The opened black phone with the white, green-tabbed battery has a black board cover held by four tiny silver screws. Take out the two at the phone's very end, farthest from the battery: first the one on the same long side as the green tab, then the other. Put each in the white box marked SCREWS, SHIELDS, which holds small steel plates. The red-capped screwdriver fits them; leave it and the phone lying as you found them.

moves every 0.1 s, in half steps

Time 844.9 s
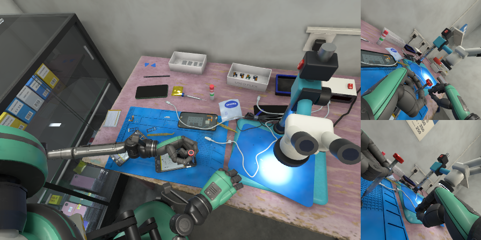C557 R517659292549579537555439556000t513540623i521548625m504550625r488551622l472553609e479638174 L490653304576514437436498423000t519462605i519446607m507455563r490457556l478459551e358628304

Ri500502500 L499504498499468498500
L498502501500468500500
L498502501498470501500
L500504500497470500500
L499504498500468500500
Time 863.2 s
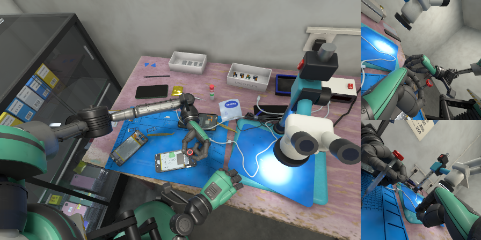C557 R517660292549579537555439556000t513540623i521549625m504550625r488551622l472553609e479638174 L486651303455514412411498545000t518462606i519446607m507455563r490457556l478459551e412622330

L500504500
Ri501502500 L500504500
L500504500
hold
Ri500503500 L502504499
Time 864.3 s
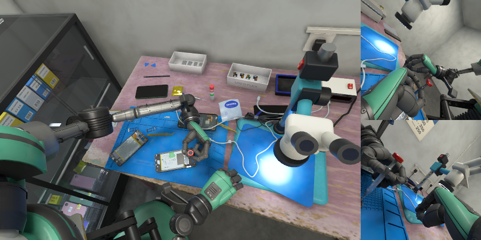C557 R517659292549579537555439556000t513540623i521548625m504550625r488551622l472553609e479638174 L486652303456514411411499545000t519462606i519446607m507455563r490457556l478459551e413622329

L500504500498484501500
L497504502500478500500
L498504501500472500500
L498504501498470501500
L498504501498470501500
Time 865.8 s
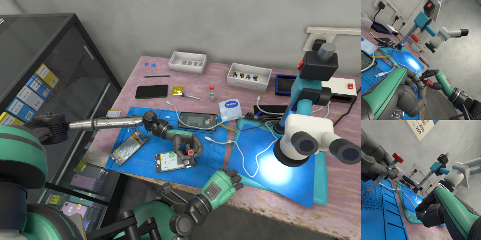C557 R517659292549579537555439556000t513540623i521548625m504550625r488551622l472553609e479638174 L489653303531514406405498468000t519462606i519446607m507455563r490457556l478459551e374622326

Ri500502500 L499504498500470500500
L500504500499468498500
L500502500497468500500
L497502500498470501500
L497504500500470500500
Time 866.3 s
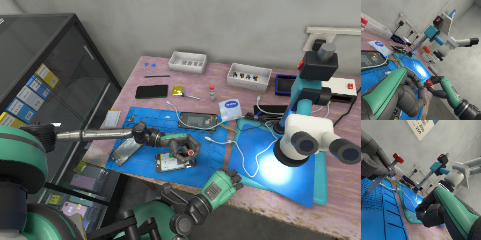C557 R517659292549579537555439556000t513540623i521548625m504550625r488551622l472553609e479638174 L489653304556514419418498443000t519462606i519446607m507455563r490457556l478459551e364623318

L499504498499470498500
Ri501503500 L499502498499470498500
Ri501503500 L498502501500468500500
L498504501500468500500
Ri500503500 L500502500499470498500
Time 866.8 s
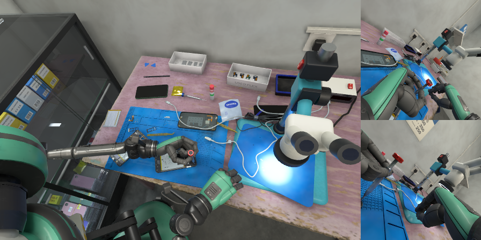C557 R517659292549579537555439556000t513540623i521548625m504550625r488551622l472553609e479638174 L490653304577514437437499422000t519462606i519446607m507455563r490457556l478459551e358628305

Ri500503500 L500502500499470498500
L500504500498470501500t500485492
L497504500500470500500
L497504500500468500500
L498504501500468500500
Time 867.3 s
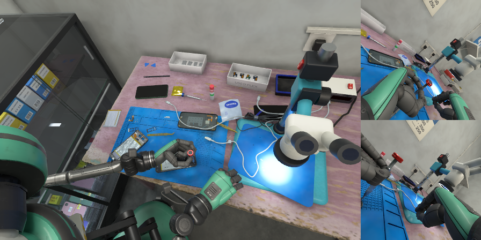C557 R517659292549579537555439556000t513540623i521548625m504550625r488551622l472553609e479638174 L490653305591514461461499408000t518462606i519446607m507455563r490457556l478459551e357633283

L500504500500470500500
L500504500497474500500
L500504503498480501500
L500504503500488500500
Ri500502500
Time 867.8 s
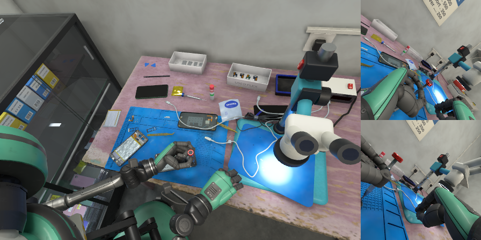C557 R517659292549579537555439556000t513540623i521548625m504550625r488551622l472553609e479638174 L490653306596514477477498403000t518462606i519446607m507455563r490457556l478459551e363634261

hold
hold
L498502501
Ri501503500 L498498501
Ri501503500 L500494500
L500490500500502500500
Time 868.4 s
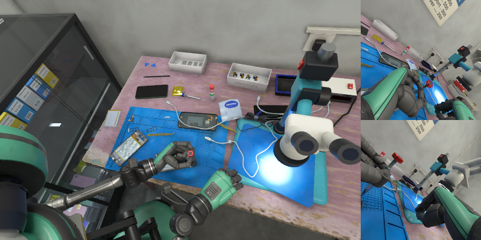C557 R517660292549579537555439556000t513540623i521548625m504550625r488551622l472553609e479638174 L490653306596514478478498403000t516462606i519446607m507455563r490457556l478459551e362634261

Ri500503500 L500488500500508500500
Ri500503500 L501488502500518500500
L501490502500528500500
L498492501500534500500
L500496500500536500500
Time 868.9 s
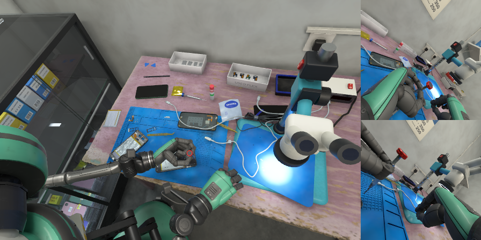C557 R517659292549579537555439556000t513540623i521548625m504550625r488551622l472553609e479638174 L490650305590514459459498409000t516462606i519446607m507455563r490457556l478459551e356632286

L500498500500536500500
L501498502500536500500
L501498502501538502500
Ri500502500 L500500500501538502500
L500500500500536500500
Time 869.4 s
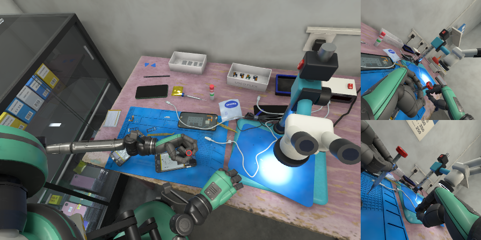C557 R517659292549579537555439556000t513540623i521548625m504550625r488551622l472553609e479638174 L490650304571514431430498428000t516462606i519446607m507455563r490457556l478459551e358624310

L501500502500536500500e527480559
L501500502501538502500t504485492i503515490
Ri501503500 L500500503501538502500
Ri501503500 L500498500500536500500
L500498500500536500500
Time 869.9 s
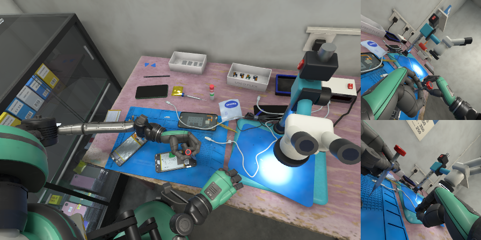C557 R517659292549579537555439556000t513540623i521548625m504550625r488551622l472553609e479638174 L489649304543513411410498456000t516462606i519446607m507455563r490457556l478459551e367620324

Ri500503500 L500500500501536502500
Ri500503500 L501500502501536502500
L501500502501536502500
L501498502500536500500
L502498499500536500500
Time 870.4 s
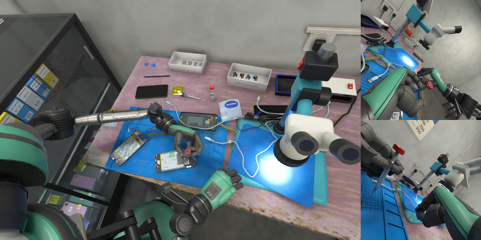C557 R517659292549579537555439556000t513540623i521548625m504550625r488551622l472553609e479638174 L488649304510513401401498489000t516462606i519446607m507455563r490457556l478459551e381621330

L502500499501538502500e563500517
L502500499501538502500
Ri500502500 L500498500500536500500
L502498499500536500500t505485491
L502498499503536500500
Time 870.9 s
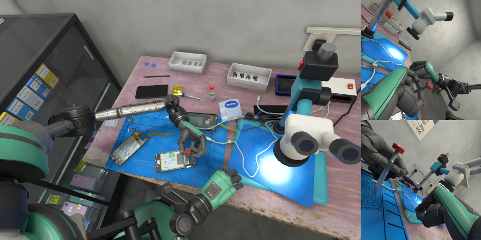C557 R517659292549579537555439556000t513540623i521548625m504550625r488551622l472553609e479638174 L486649303476513404403498524000t517462606i519446607m507455563r490457556l478459551e398622332

L502498499503536500500
Ri501503500 L500502500500528500500
Ri501503500 L500504500500520500500
Ri500503500 L499506498
L500506500
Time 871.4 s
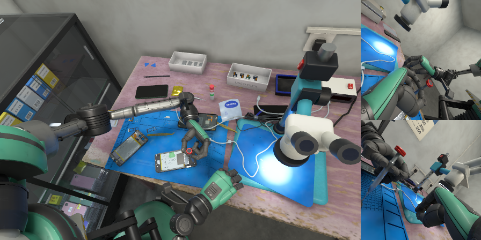C557 R517660292549579537556439556000t513540623i521548625m504550625r488551622l472553609e479638174 L486650304455514412411498545000t518462606i519446607m507455563r490457556l478459551e411621331

L499506498
L500504500
L500502500
hold
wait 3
L500500500
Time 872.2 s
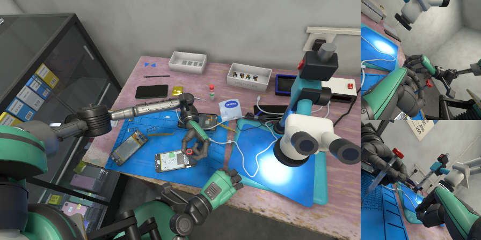C557 R517659292549579537555439556000t513540623i521549625m504550625r488551622l472553609e479638174 L486651304455514412411498545000t518462606i519446607m507455563r490457556l478459551e412621331

L498502501
L498504501
L500504500
L500504500
L500504500
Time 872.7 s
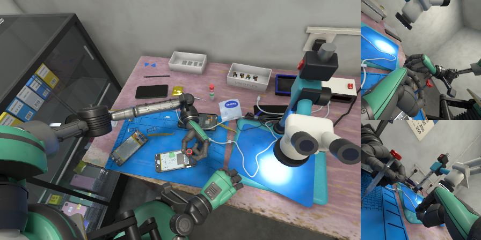C557 R517660292549579537555439556000t513540623i521549625m504550625r488551622l472553609e479638174 L486652304455514412411498545000t518462606i519446607m507455563r490457556l478459551e412621330

hold
L502502499
L503504498
L502504496
hold
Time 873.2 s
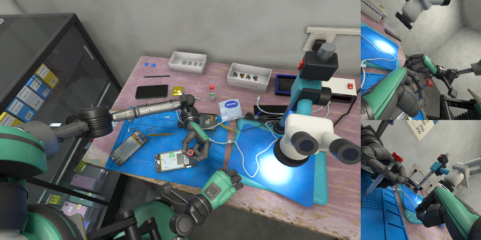C557 R517659292549579537555439556000t513540623i521549625m504550625r488551622l472553609e479638174 L486652303455514412411498545000t519462606i519446607m507455563r490457556l478459551e413622330

hold
hold
L500504500500494500500
L500504500500486500500
L498504501498478501500
L497504502498472501500
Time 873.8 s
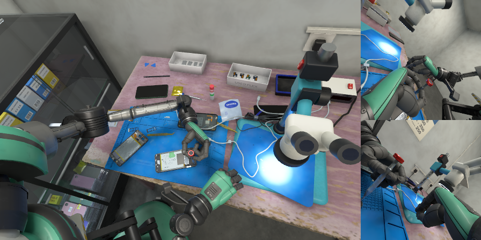C557 R517659292549579537555439556000t513540623i521549625m504550625r488551622l472553609e479638174 L487653303463514408407499537000t520462606i519446607m507455563r490457556l478459551e408623330

L497502502500468500500e439500506
L498504501500468500500
L498504501500470500500
L497504500498470501500
L498504501498470501500
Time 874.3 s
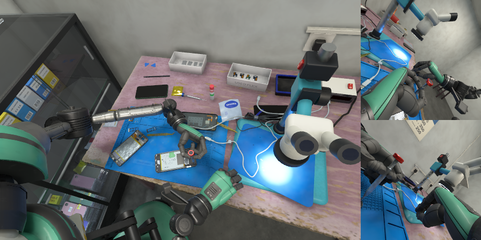C557 R517659292549579537555439556000t513540623i521549625m504550625r488551622l472553609e479638174 L488653303490514401400499509000t520462606i519446607m507455563r490457556l478459551e392623331

L498502501500470500500
Ri501502500 L497502500500468500500
L497504500500468500500
L498504501500470500500t500484491e454494491
Ri500503500 L498502501498470501500
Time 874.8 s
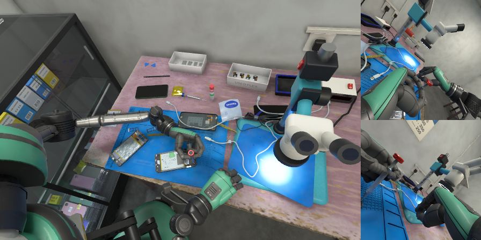C557 R517659292549579537555439556000t513540623i521548625m504550625r488551622l472553609e479638174 L488653303518515403402499481000t519462606i519446607m507455563r490457556l478459551e378622328

Ri500503500 L497504500497470500500
Ri500503500 L499504498499470498500
L499504498500470500500
L500504500500468500500e461516459
L498504501499468498500
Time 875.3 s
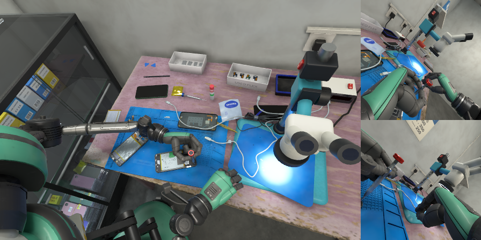C557 R517659292549579537555439556000t513540623i521548625m504550625r488551622l472553609e479638174 L489653304544514412411499455000t519462606i519446607m507455563r490457556l478459551e368623322

L497504500497470500500
L499504498498470501500
L500504500500470500500
L498504501500468500500
L498502501500468500500
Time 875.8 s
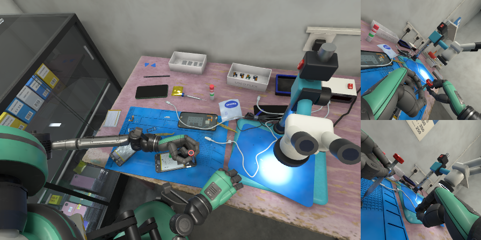C557 R517659292549579537555439556000t513540623i521548625m504550625r488551622l472553609e479638174 L490653304567514427427498432000t519462606i519446607m507455563r490457556l478459551e360626310

L497502500499470498500
L498504501499470498500
L500504500500468500500
L500504500500468500500
L498504501500470500500
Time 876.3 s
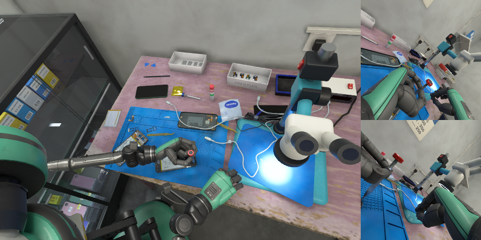C557 R517659292549579537555439556000t513540623i521548625m504550625r488551622l472553609e479638174 L490653305585514449449499414000t519462606i519446607m507455563r490457556l478459551e357631293

L498504501500470500500
L498504501499470498500
L498504501500470500500
L500504500500474500500
L500504500498480501500
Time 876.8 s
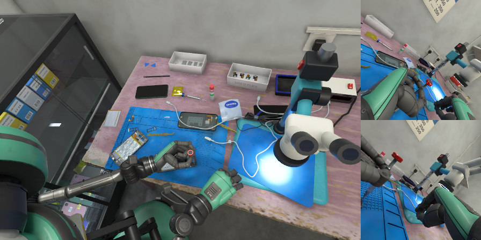C557 R517659292549579537555439556000t513540623i521548625m504550625r488551622l472553609e479638174 L490653305595514472472499404000t519462606i519446607m507455563r490457556l478459551e361634267

L498504501498488501500
Ri500502500
hold
hold
L500502500
L500498500
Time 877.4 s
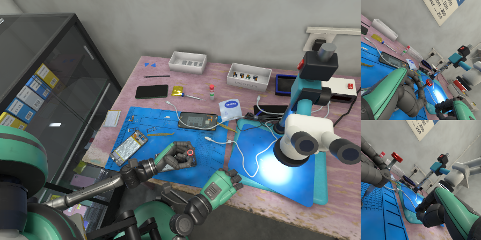C557 R517659292549579537555439556000t513540623i521548625m504550625r488551622l472553609e479638174 L490653306596514477477498403000t519462606i519446607m507455563r490457556l478459551e362634261

L500494500
Ri501503500 L500490500
Ri501503500 L498488501500508500500
L500488503500518500500
Ri500503500 L501490502502528499500
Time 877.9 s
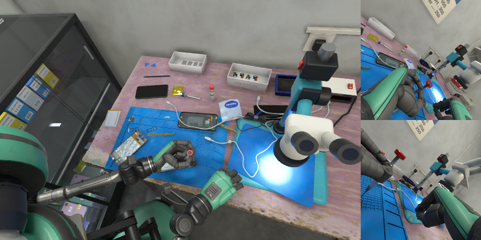C557 R517659292549579537555439556000t513540623i521548625m504550625r488551622l472553609e479638174 L490651305595514471471498404000t517462606i519446607m507455563r490457556l478459551e358634273

Ri500503500 L501492502500534500500
L500494500500536500500
L500498500500536500500
L500500500500538500500
L500500500501538502500
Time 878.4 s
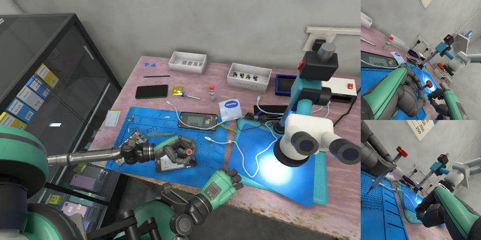C557 R517659292549579537555439556000t513540623i521548625m504550625r488551622l472553609e479638174 L490650305580514441441498419000t517462606i519446607m507455563r490457556l478459551e356628302

L501498502501536502500e517470581
L501498502500536500500
L500500503500536500500
Ri500502500 L500500500501536502500e531490544
L500500500501538502500
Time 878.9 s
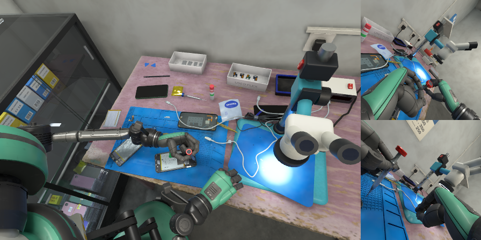C557 R517660292549579537555439556000t513540623i521548625m504550625r488551622l472553609e479638174 L489650304555514418417498444000t517462606i519446607m507455563r490457556l478459551e362622318

L501500502501538502500
L501500502500536500500
Ri501503500 L501500502500536500500
Ri501503500 L500498500501536502500
L500498500501536502500
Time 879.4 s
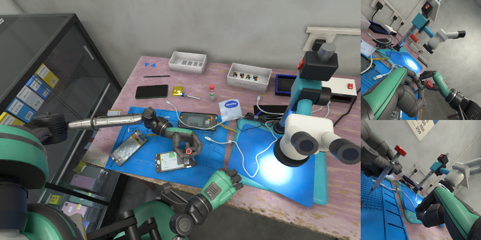C557 R517659292549579537555439556000t513540623i521548625m504550625r488551622l472553609e479638174 L488649304527514405404499472000t517462606i519446607m507455563r490457556l478459551e374622327

Ri500503500 L500500500501536502500
Ri500503500 L503500500500536500500t504484491i503514491
L503498500500538500500
L502498499501538502500e566496515
L500500500501536502500
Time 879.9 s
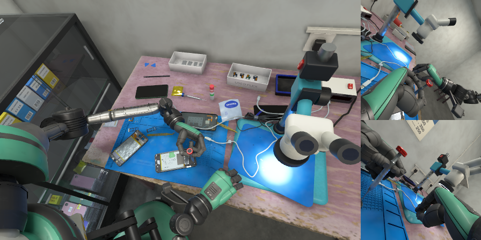C557 R517659292549579537555439556000t513540623i521548625m504550625r488551622l472553609e479638174 L487649303489514402401498511000t518462606i519446607m507455563r490457556l478459551e391622331

L500498500500536500500
L500498497500536500500
L502498499501536502500
Ri500502500 L502502499501528502500
L502504499502520499500
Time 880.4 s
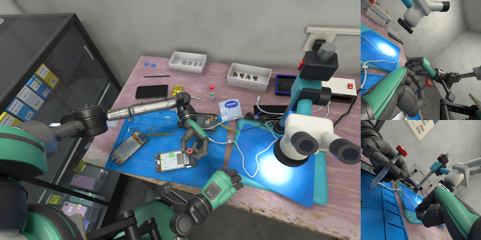C557 R517660292549579537556439556000t513540623i521548625m504550625r488551622l472553609e479638174 L486649304459513410409498541000t518462606i519446607m507455563r490457556l478459551e409622331

L499506498
L500506500500504500500
Ri501503500 L499506498
Ri501503500 L500504500
hold
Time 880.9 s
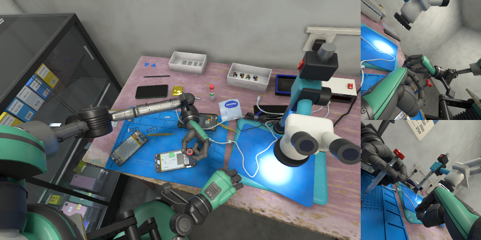C557 R517659292549579537555439556000t513540623i521548625m504550625r488551622l472553609e479638174 L486651304454513412411498546000t518462606i519446607m507455563r490457556l478459551e413622330

Ri500503500
Ri500503500
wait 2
L500500500
L500502500
L502502499
Ri500502500 L502502499
L500504500
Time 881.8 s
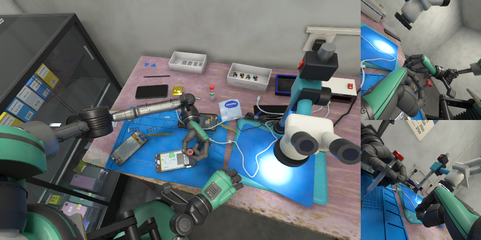C557 R517660292549579537555439556000t513540623i521548625m504550625r488551622l472553609e479638174 L486652304454513412411498546000t518462606i519446607m507455563r490457556l478459551e413622329

L500504500
L500502500
L500502500
Ri501503500 L500504497
Ri501503500 L500506497
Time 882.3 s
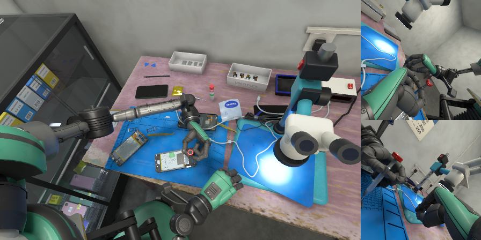C557 R517659292549579537555439556000t513540623i521548625m504550625r488551622l472553609e479638174 L486652303454514412411498546000t519462606i519446607m507455563r490457556l478459551e414622329

Ri500503500
Ri500503500
L500504500
hold
L500504500500498500500
L500504500500492500500
L497504500501484502500
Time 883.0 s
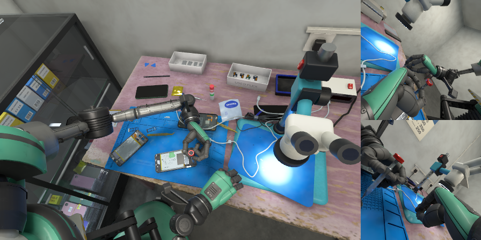C557 R517660292549579537555439556000t513540623i521548625m504550625r488551622l472553609e479638174 L487652303457514411410499544000t519462606i519446607m507455563r490457556l478459551e412622329

L497504500500478503500
L497504502498472501500
L498504501500470500500
L498504501500470500500e439500504
L498504501498468501500
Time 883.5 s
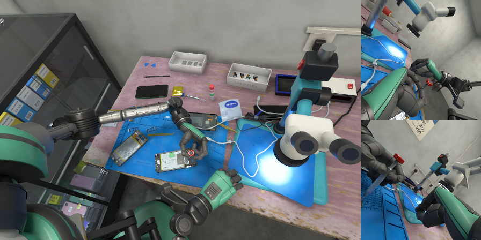C557 R517659292549579537555439556000t513540623i521548625m504550625r488551622l472553609e479638174 L487652303479514403402498521000t519462606i519446607m507455563r490457556l478459551e398623330

L498504501498468501500
L497504500500470500500t500484491
L497504500500470500500
L498504501498470501500
L498504501497470500500
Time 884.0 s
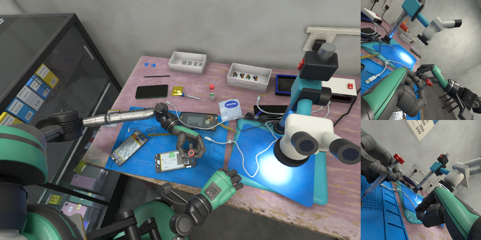C557 R517659292549579537555439556000t513540623i521548625m504550625r488551622l472553609e479638174 L488652303507514401400498493000t519462606i519446607m507455563r490457556l478459551e384623329

L497504500499468498500
L497504500500468500500
L497504500500470500500e457496484
Ri500502500 L499504498498470501500
L500504500498470501500
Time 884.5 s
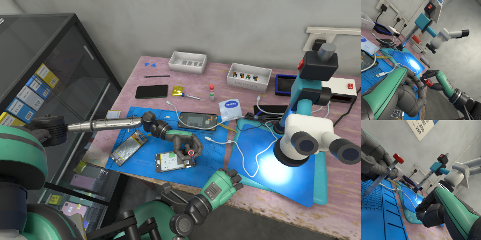C557 R517659292549579537555439556000t513540623i521548625m504550625r488551622l472553609e479638174 L489653303534514407406498465000t518462606i519446607m507455563r490457556l478459551e371622324

L498504501499470498500
L497504500499468498500
L499504498500468500500
L499504498500470500500
L498504501499470498500
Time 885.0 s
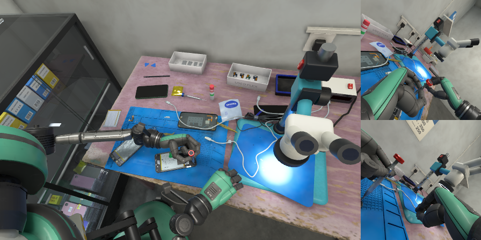C557 R517659292549579537555439556000t513540623i521548625m504550625r488551622l472553609e479638174 L489653304558514420419499441000t518462606i519446607m507455563r490457556l478459551e362624315

Ri501503500 L498504501497470500500
Ri501503500 L498504501498468501500
L500504500500468500500
Ri500503500 L500504500500470500500
Ri500503500 L497504500500470500500
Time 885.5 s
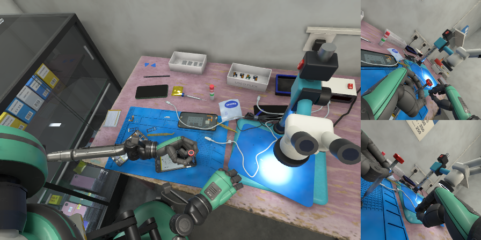C557 R517659292549579537555439556000t513540623i521548625m504550625r488551622l472553609e479638174 L490653304577514437437498422000t518462606i519446607m507455563r490457556l478459551e357629301

L497504500499470498500
L500504500499468498500
L500504500500468500500
L498506501498470501500
L498506501498470501500
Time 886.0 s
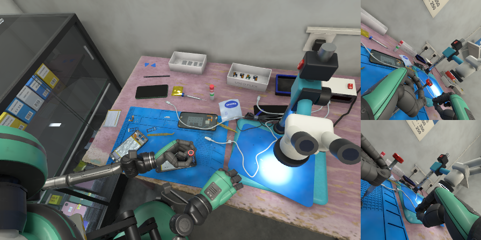C557 R517659292549579537555439556000t513540623i521548625m504550625r488551622l472553609e479638174 L490653305592514463463498407000t518462606i519446607m507455563r490457556l478459551e358634278

L498506501500474500500
L498506501500480500500
Ri500502500 L498506501498488501500
hold
hold
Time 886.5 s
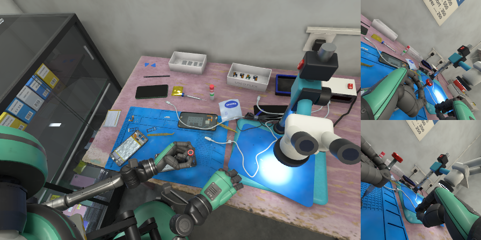C557 R517659292549579537555439556000t513540623i521548625m504550625r488551622l472553609e479638174 L490653306596514477477498403000t518462606i519446607m507455563r490457556l478459551e363634261

L498502501
Ri501503500 L500498500
Ri501503500 L500494500
L500492500
Ri500503500 L500490500502508499500
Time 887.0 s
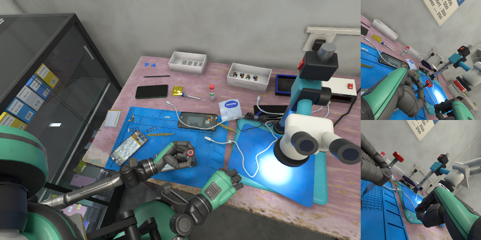C557 R517660292549579537555439556000t513540623i521548625m504550625r488551622l472553609e479638174 L490652306596514477477498403000t517462606i519446607m507455563r490457556l478459551e361634263

Ri500503500 L500488500502518499500
L501488502500528500500
L501492502500534500500
L501496502500536500500
L500498500498538501500
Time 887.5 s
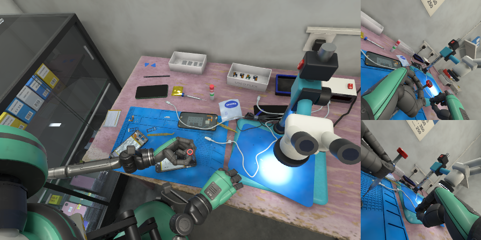C557 R517659292549579537555439556000t513540623i521548625m504550625r488551622l472553609e479638174 L490650305587514454453499412000t517462606i519446607m507455563r490457556l478459551e356631291

L500498500500538500500
L498500501500536500500
Ri500502500 L498500501500536500500
L501500502501538502500
L501500502501538502500e527476566
